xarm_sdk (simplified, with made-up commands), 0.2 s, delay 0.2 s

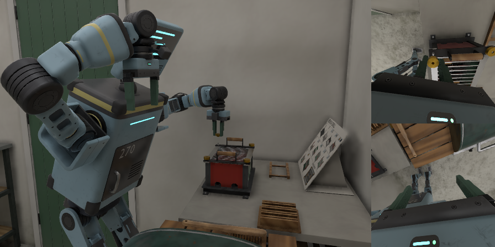R 325 -266 442, 0 0 -100, 0 -100 0, 110. L 299 473 205, -1 0 -100, 99 -15 -1, 27. Base. Camera 772 -968 532, -41 90 -18, 91 41 -2
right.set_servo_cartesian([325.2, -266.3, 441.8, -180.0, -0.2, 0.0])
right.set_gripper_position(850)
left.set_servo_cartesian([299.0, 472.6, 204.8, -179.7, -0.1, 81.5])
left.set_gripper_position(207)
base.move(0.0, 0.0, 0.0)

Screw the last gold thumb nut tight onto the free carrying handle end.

right.set_servo_cartesian([325.2, -266.4, 441.6, -180.0, -0.2, 0.0])
left.set_servo_cartesian([298.7, 472.9, 198.4, -179.6, -0.1, 82.1])
left.set_gripper_position(10)
